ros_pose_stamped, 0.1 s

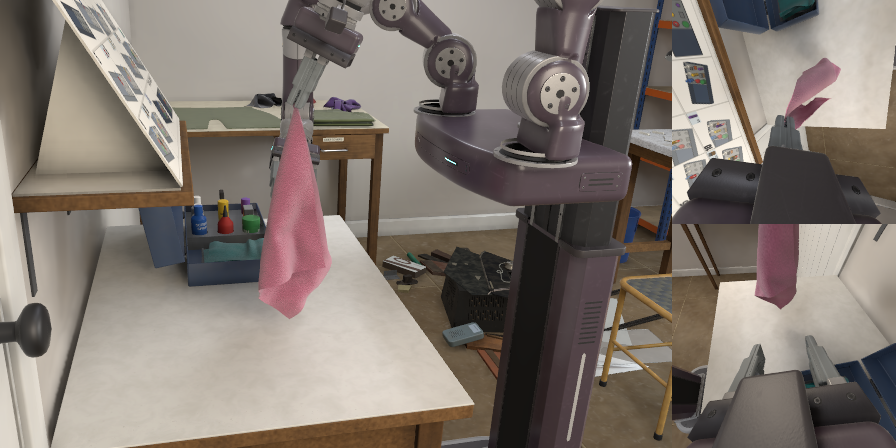R 401 -105 187, 19 83 -52, 97 -9 21, 60. L 435 132 412, 39 -12 -91, -84 37 -40, 2. Base. Camera 612 1099 574, -23 -91 -35, -97 23 3
right_pose: {position: {x: 0.4009, y: -0.1050, z: 0.1869}, orientation: {x: -0.611, y: -0.624, z: -0.416, w: 0.255}}
right_gripper: {position: 0.0596}
left_pose: {position: {x: 0.4349, y: 0.1320, z: 0.4116}, orientation: {x: -0.537, y: 0.818, z: -0.160, w: 0.132}}
left_gripper: {position: 0.0017}
base: {forward: 0.0000, left: 0.0000, turn_left: 0.000}

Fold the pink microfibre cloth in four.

right_pose: {position: {x: 0.3976, y: -0.0982, z: 0.1846}, orientation: {x: -0.613, y: -0.607, z: -0.428, w: 0.270}}
left_pose: {position: {x: 0.4343, y: 0.1335, z: 0.4108}, orientation: {x: -0.488, y: 0.848, z: -0.145, w: 0.145}}
left_gripper: {position: 0.0006}
base: {forward: -0.0002, left: -0.0001, turn_left: 0.000}
